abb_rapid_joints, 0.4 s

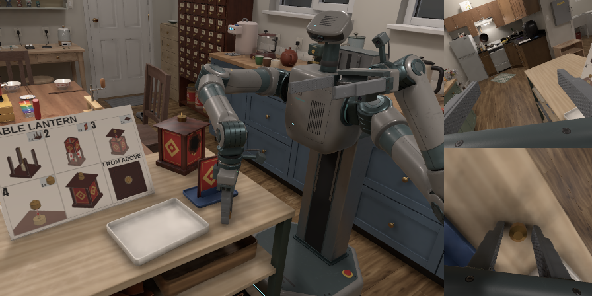R joints 101 -9 -107 66 -72 78 -64, 622 165 15, 0 -1 -100, 70 71 0, 46. L joints 60 61 -3 132 -122 81 24, 588 392 447, 98 -17 -7, -18 -97 -19, 128. Torso joints 570. Base. Camera 1144 849 626, -53 -74 -42, -82 57 4
T_ROB_R: MoveAbsJ [101.0,-9.2,-106.6,65.7,-72.5,78.3,-64.0], vmax, fine, tool0;
T_ROB_R: g_MoveTo 45.5;
T_ROB_L: MoveAbsJ [60.4,60.6,-2.6,131.6,-122.1,81.0,24.1], vmax, fine, tool0;
T_ROB_L: g_MoveTo 128.0;
Set_torso [569.7];
Set_base [0.0,0.0,0.0];

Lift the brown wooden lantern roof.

T_ROB_R: MoveAbsJ [106.8,-3.3,-102.8,72.2,-69.2,79.3,-55.6], vmax, fine, tool0;
T_ROB_R: g_MoveTo 57.5;
T_ROB_L: MoveAbsJ [60.6,60.6,-2.7,131.7,-122.2,81.2,24.2], vmax, fine, tool0;
